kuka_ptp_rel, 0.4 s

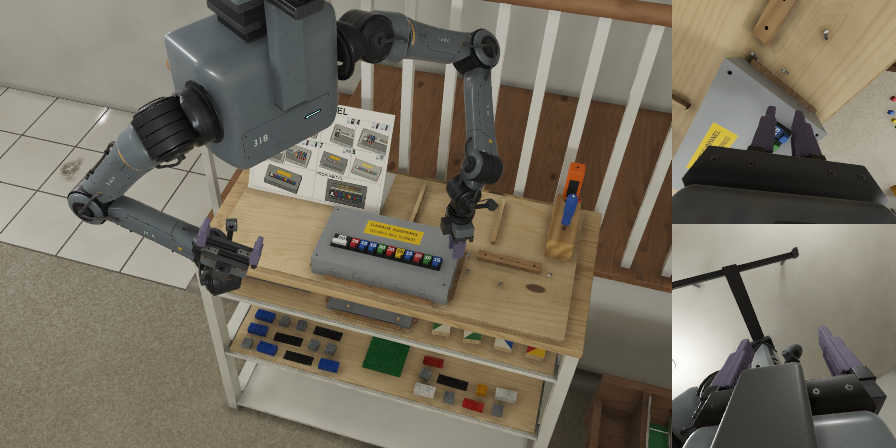R joints -43 23 -21 130 44 73 143, 240 -246 581, 38 0 92, 73 62 -31, 94. L joints 16 68 -63 106 -51 -32 -9, 265 372 126, 0 0 -100, 88 -48 0, 25. Torso joints 716. Base. Camera 1145 -676 1625, -56 41 -72, 62 78 -3

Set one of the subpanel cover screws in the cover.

R: PTP_REL {A1 0.01, A2 -0.03, A3 -0.07, A4 -0.03, A5 -0.01, A6 0.04, A7 -0.04}
L: PTP_REL {A1 1.71, A2 0.58, A3 -0.89, A4 -7.89, A5 2.33, A6 6.06, A7 -18.86}
